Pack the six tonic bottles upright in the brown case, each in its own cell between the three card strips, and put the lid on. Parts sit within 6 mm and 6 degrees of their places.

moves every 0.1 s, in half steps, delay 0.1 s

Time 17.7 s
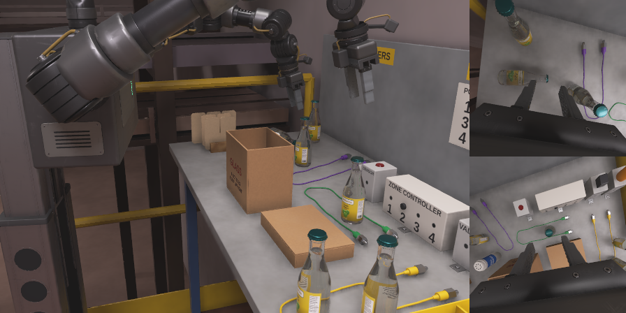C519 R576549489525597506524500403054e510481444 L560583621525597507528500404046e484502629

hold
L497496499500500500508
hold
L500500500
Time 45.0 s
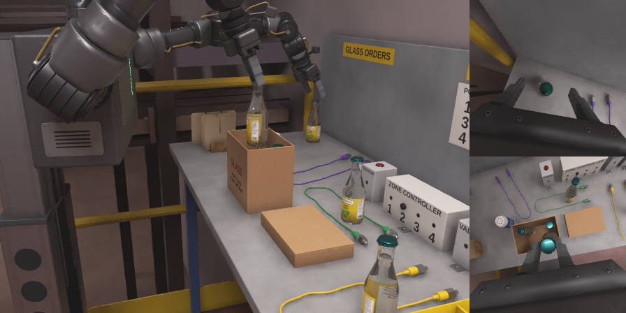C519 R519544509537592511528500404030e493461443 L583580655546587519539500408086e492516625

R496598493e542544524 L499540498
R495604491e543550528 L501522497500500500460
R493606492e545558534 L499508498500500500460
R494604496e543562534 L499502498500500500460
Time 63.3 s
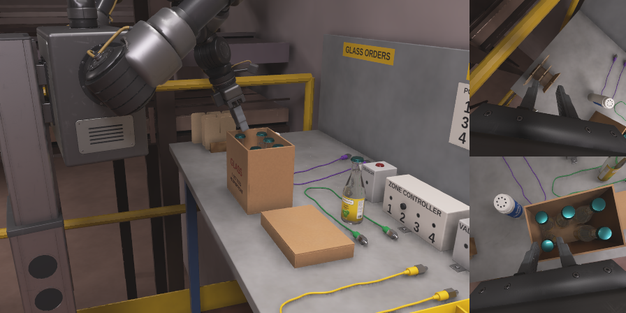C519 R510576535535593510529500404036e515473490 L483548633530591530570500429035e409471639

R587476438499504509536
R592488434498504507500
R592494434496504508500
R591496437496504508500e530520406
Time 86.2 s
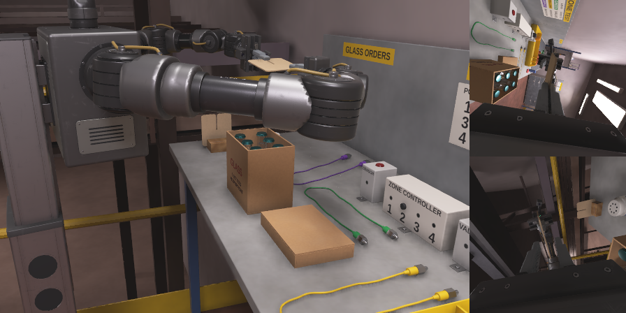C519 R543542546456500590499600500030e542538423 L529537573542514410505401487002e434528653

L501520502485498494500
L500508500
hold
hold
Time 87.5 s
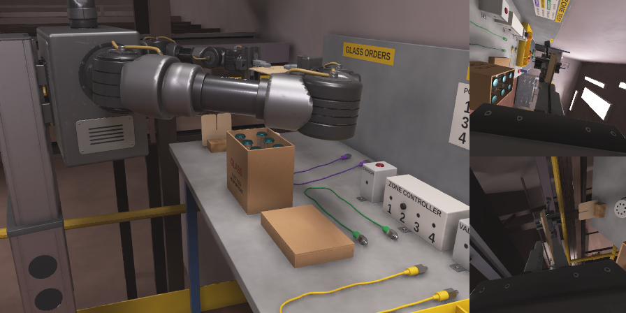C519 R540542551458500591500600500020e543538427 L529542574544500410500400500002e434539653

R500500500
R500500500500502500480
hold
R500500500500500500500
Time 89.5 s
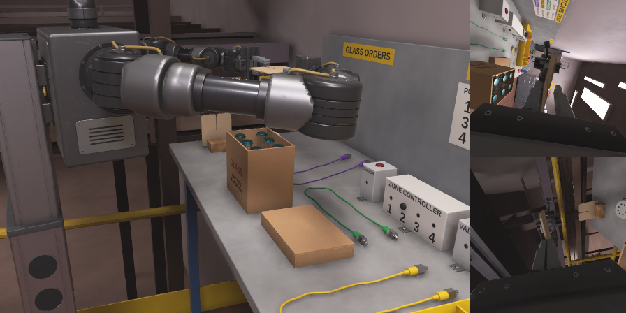C519 R540542552458499591500600500002e543539427 L529542575544500410500400500026e432539654

R477504488469498483500 L486462534540486514500
R469508481456496474500 L489450525557480521500e479356499
R462512472443496468500 L484446528567476526500e482336483
R459512469436494464500 L471454541572474527500e479336469
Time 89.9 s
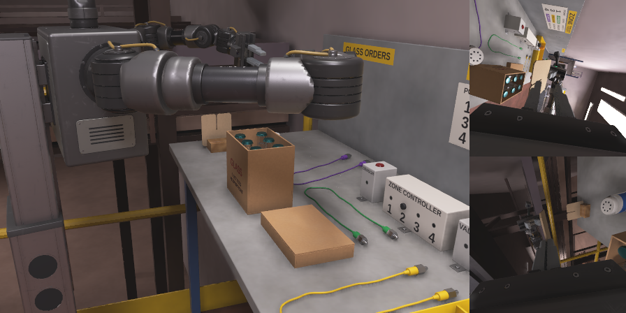C519 R536543550458521588510598482002e543527426 L526536583551526418510403476026e426521656

R460512467431494462500 L457472556572474527500
R460512467428494460500e469348567 L446488566572474527500
R461512464426494461500e458350583 L437502573573474529500
R462510460428494460500e446358600 L436506573573474529500
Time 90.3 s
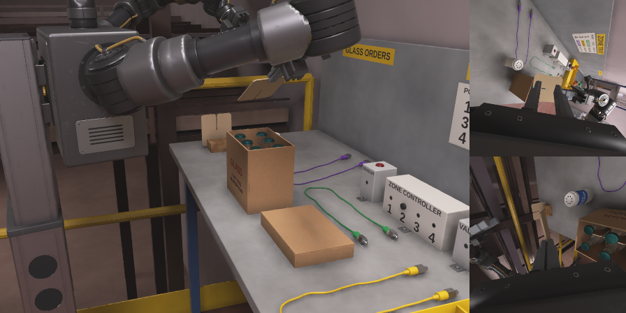C519 R528546544466567566534574443002e539500433 L518530593554569451534429438026e421492649

R464506459431494462500e435372611 L436506569570476528500
R466506461433494463500e425386619 L439504566567476526500
R470506466439496467500 L446506560559478525500e510416421
R475508475452496474500 L457510548549482520500e511428423
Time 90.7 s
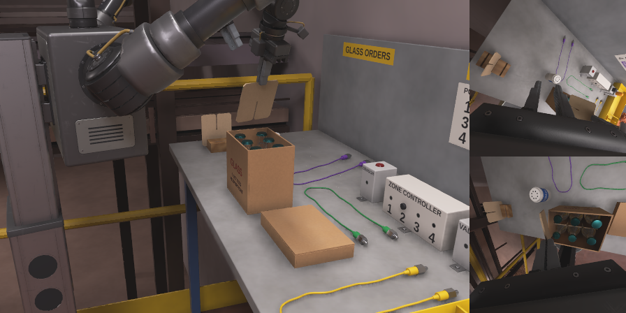C519 R521547535487596525551528419002e527474454 L505530607544590499556472422026e420472637

R484510484467498483500 L472512530534488514500e511446436
R493512492483498493500 L488512514520494508500e509468457
R499510498 L499506503510498505500
L502504499
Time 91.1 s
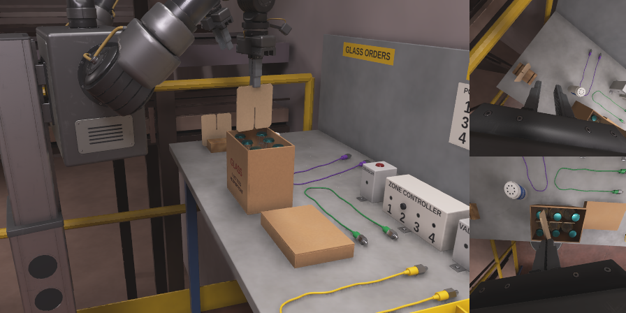C519 R518549531500600500554500416002e517466468 L499532615533591526565498424026e422461624

hold
hold
hold
hold
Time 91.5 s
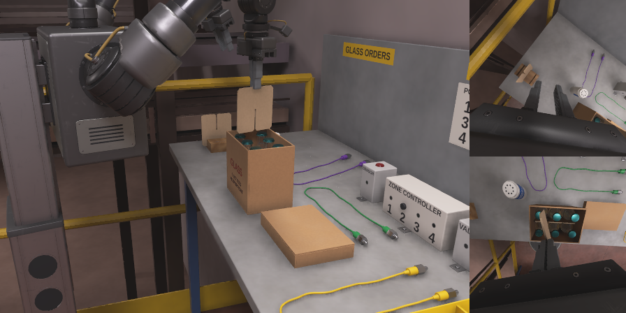C519 R518550532500600500555500416002e517466469 L499533615532590528565500424026e422460623

hold
hold
hold
R497514499501500497500
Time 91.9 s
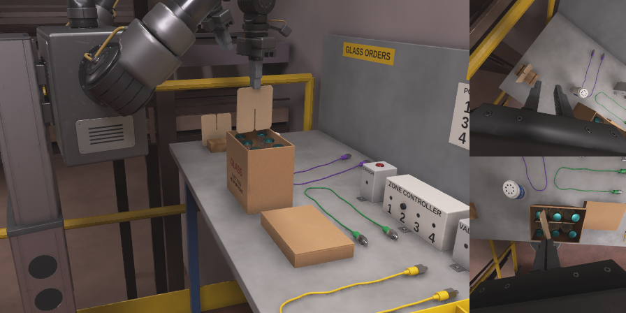C519 R518550532500600500555500416002e517466469 L499533615532590528565500424026e422460623

R497528499503502497500
R499534498501506497500
R502532499500510500500
R500530500500518500500
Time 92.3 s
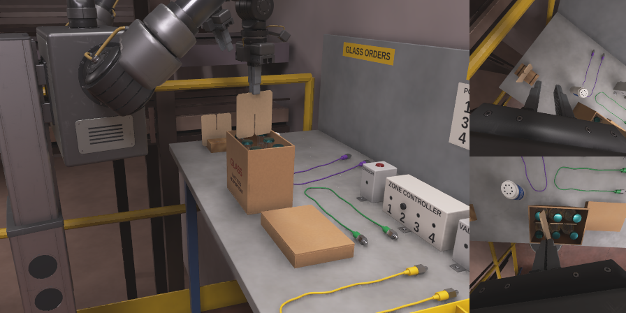C519 R517554531501600501553500415002e520468469 L499533615532590528565500424026e422460623

R500530500502526499500
R500528500500530500500
R499530498500530500500
R500536500500522500500
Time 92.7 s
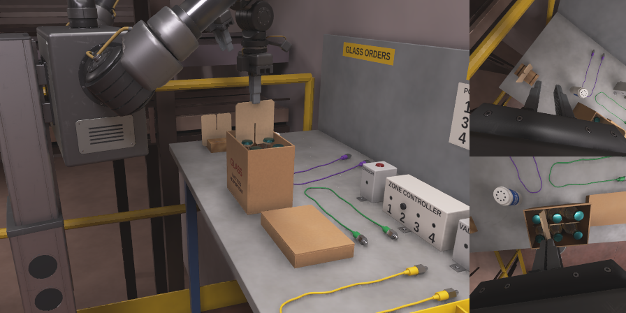C519 R518560531502600501539500408002e523472470 L499533615532590528565500424026e422460623

R500546500500512500500
R500554500
R500558500
R500558500e516530516
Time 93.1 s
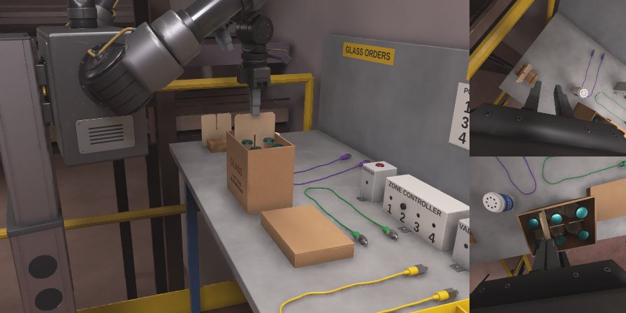C519 R518569531502600501529500404002e526478473 L499533615532590528565500424026e422460623

R499558498
R499558498
R500558500
R500556500
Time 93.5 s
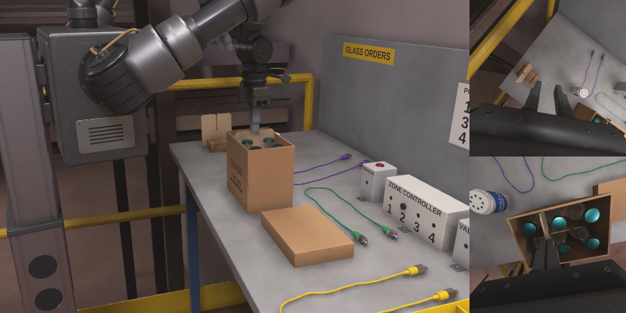C519 R518581531501600501529500404002e530485476 L499533615532590528565500424026e422460623

R500550500
R500540500
R498530501
R498520501
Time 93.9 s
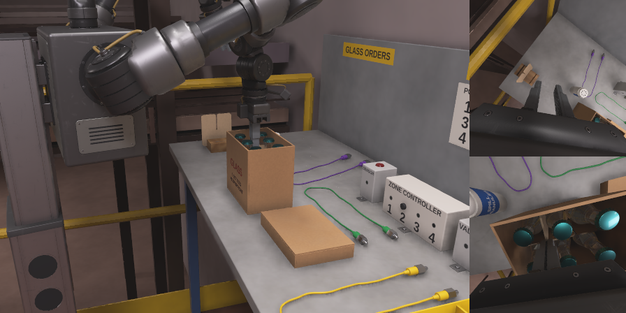C519 R518591531501600501529500404002e533492479 L499533615532591528565500424026e422460623

R500510500
hold
R499500498500500500511
hold
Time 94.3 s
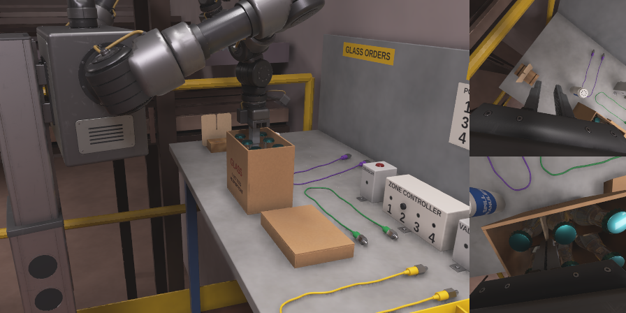C519 R518594531502600501529500404002e533494480 L499533615532590528565500424026e422460623

hold
hold
hold
hold
R500484500 L496514508497502503500
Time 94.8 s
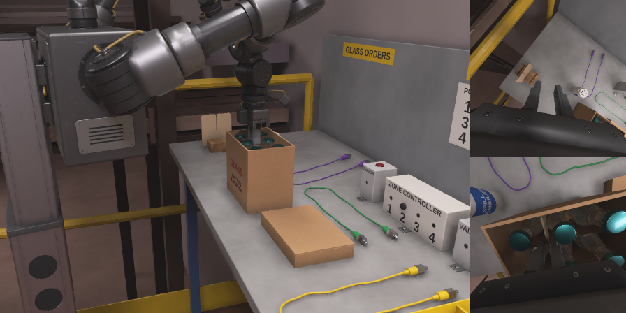C519 R518594531502600501529500404013e533494480 L499533615532590528565500424026e422460623

R500462500 L493530517496506506500
R501436502e480450483 L486550530493512511500
R500418500 L483564537492516515500
R504402494501502496500 L479580545491518518500
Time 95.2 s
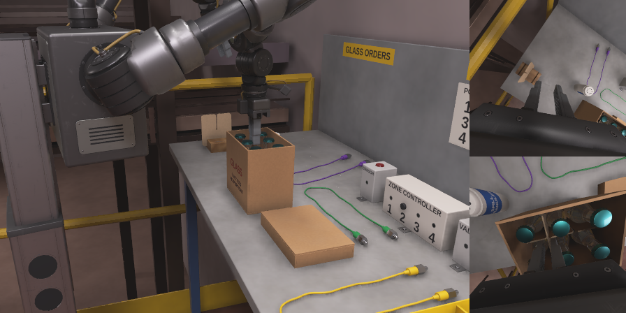C519 R518585531502600501529500404013e532489478 L497540619529593523560501420026e422463627

R515398482501504491500 L479588547489520518500e503550547
R534408457502506487500 L478594549490522520500e504552545
R549426438503506484500 L477592547490522520500e509562548
R560440420504508480500 L477594547490522520500e514574548
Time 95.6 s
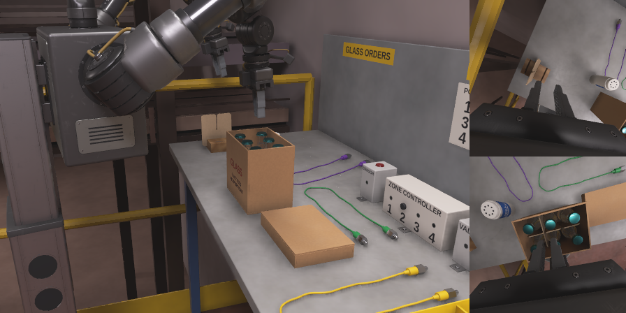C519 R522566526509600502526500404013e526476469 L493558628518598513548502412026e423473637

R565450416504508480500 L481594544490522520500
R566458413504508480500 L481592540490520520500
R568462411504508480500e486486406 L485584532491518518500e523562526
R569464408504508480500e484492404 L488572521494514513500
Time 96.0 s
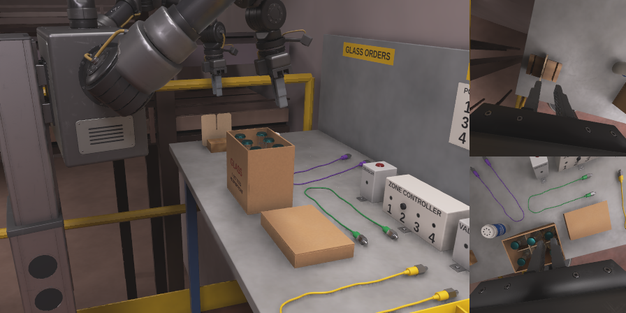C519 R535556509523597505521500402013e524470450 L489577637505600503535501406026e426487645

R568466411503506482500e484500406 L492554509494510508500
R565470414503506482500e486508412 L497532503
R560472420503506482500 L500516500501502502500
R549480431501506485500
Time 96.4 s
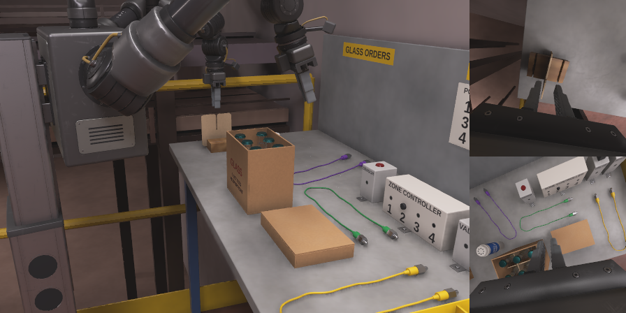C519 R549549491535594506517500401013e520470430 L488586639500600499529499404026e430495647

R536488450501506489500
R522496470502504493500
R511502488501502496500
R505502496
